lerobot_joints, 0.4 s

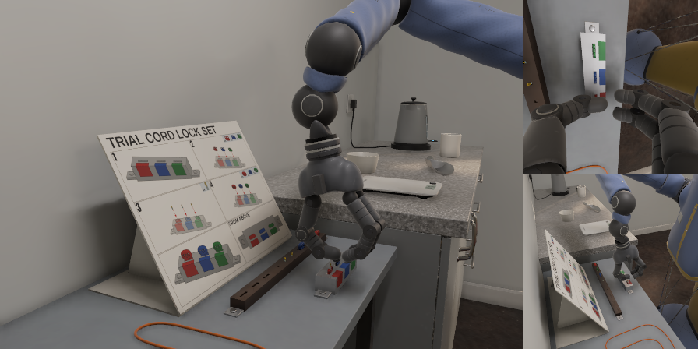R joints 115 1 -103 118 -63 29 16, 436 183 54, -23 -5 -97, -94 -23 24, 8, tips 0 -16 159, 15 14 160, -15 14 160. Torso joints 516. Camera 47 806 334, 67 -72 -18, -73 -69 1
{"j1.pos": 115.2, "j2.pos": 0.7, "j3.pos": -103.2, "j4.pos": 118.2, "j5.pos": -62.8, "j6.pos": 29.5, "j7.pos": 16.0, "grip.pos": 5, "thumb_x.pos": 0.0, "thumb_y.pos": -16.4, "thumb_z.pos": 158.8, "index_x.pos": 15.2, "index_y.pos": 14.3, "index_z.pos": 160.3, "middle_x.pos": -15.2, "middle_y.pos": 14.2, "middle_z.pos": 159.6, "t1.pos": 516.0}

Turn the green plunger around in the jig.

{"j1.pos": 114.4, "j2.pos": 8.6, "j3.pos": -102.2, "j4.pos": 125.2, "j5.pos": -62.2, "j6.pos": 18.5, "j7.pos": 38.9, "grip.pos": 5, "thumb_x.pos": 0.0, "thumb_y.pos": -16.0, "thumb_z.pos": 158.4, "index_x.pos": 15.2, "index_y.pos": 13.6, "index_z.pos": 160.3, "middle_x.pos": -15.2, "middle_y.pos": 14.3, "middle_z.pos": 159.5, "t1.pos": 516.3}
